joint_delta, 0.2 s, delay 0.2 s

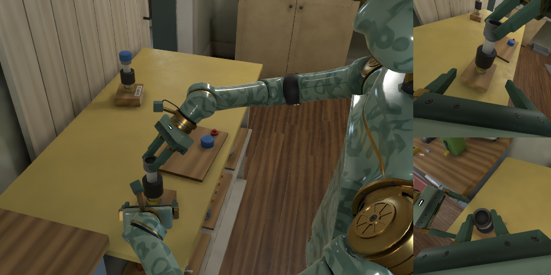R joints 55 34 -57 95 -140 64 -17, 578 -89 190, 48 52 -70, 74 -67 1, 38. L joints 45 24 -57 81 -111 42 -52, 545 -7 118, 34 -80 -50, -92 -39 0, 110. Torso joints 385. Base. Camera 183 651 894, 25 -76 -60, -95 -32 2

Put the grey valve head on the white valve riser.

R498500500499500498500531 L500500500499501500499460 B500500500
